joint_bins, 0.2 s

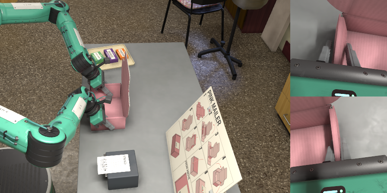R joints 84 39 -109 113 40 -68 93, 614 -159 823, 57 -2 -82, -5 -100 -1, 9. L joints 76 28 -96 105 40 -72 82, 634 55 832, 57 -6 -82, -9 -100 1, 33. Torso joints 597. Base. Camera 512 -1129 1847, 18 73 -66, 98 -20 5

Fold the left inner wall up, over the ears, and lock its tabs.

128 128 128 128 128 128 129 20 128 128 128 128 128 128 128 20 128 128 128 128
